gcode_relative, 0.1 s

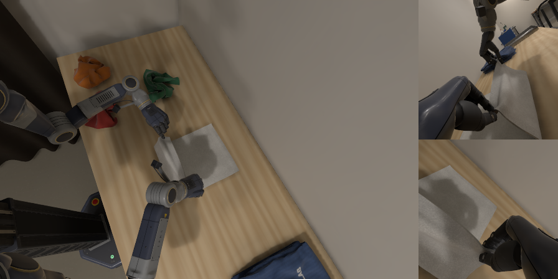R 464 -123 124, -7 -1 -100, 100 7 -8, 0, tips 15 37 126, 22 51 126, 3 51 126, -12 47 121, -28 49 109. L 455 131 116, 13 -47 -88, -24 84 -48, 0, tips 16 -39 125, 16 -54 126, 7 -45 63, -10 -43 56, -22 -42 51. Base. Camera 388 -263 950, 27 32 -91, 88 -46 10

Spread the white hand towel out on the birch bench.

T1 G91 G1 X7.8 Y-0.5 Z-6.6 A0.0 B1.1 C-0.3 S0.0
T2 G91 G1 X5.8 Y-0.3 Z-5.9 A-1.1 B0.2 C-0.8 S0.0
